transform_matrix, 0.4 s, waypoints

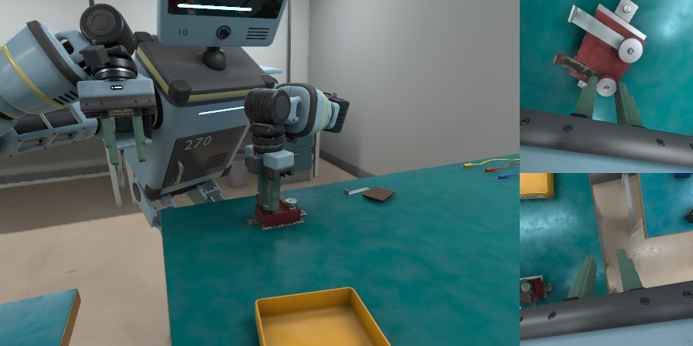R 410 -369 208, 38 -16 -91, -38 -92 0, 30. L 473 -107 57, 0 0 -100, 99 -14 0, 25. Base. Camera 913 -550 348, -68 65 -34, 69 72 -2
right matrix: 0.842 -0.381 0.382 0.410 -0.346 -0.925 -0.160 -0.369 0.414 0.003 -0.910 0.208; gripper: 0.030
left matrix: 0.143 0.990 0.001 0.473 0.990 -0.143 0.001 -0.107 0.001 0.001 -1.000 0.057; gripper: 0.025
base: 0.000 0.000 0.000

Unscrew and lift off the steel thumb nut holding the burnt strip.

right matrix: 0.842 -0.381 0.382 0.409 -0.346 -0.925 -0.160 -0.369 0.414 0.003 -0.910 0.209
left matrix: 0.146 0.989 -0.004 0.473 0.989 -0.146 0.002 -0.107 0.001 -0.004 -1.000 0.057; gripper: 0.035
base: 0.000 0.000 0.001
